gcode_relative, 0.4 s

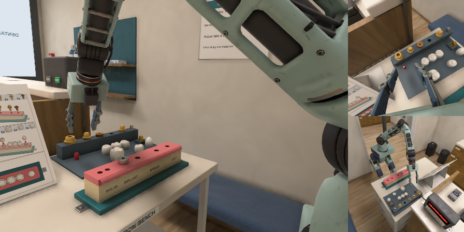R 715 -124 140, 51 -24 -83, -42 -91 0, 56. Camera 130 314 315, 49 -85 -20, -86 -50 4

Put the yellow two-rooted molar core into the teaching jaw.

G91 G1 X62.3 Y-12.5 Z-12.8 A-4.2 B-8.9 C-3.0 S56.3
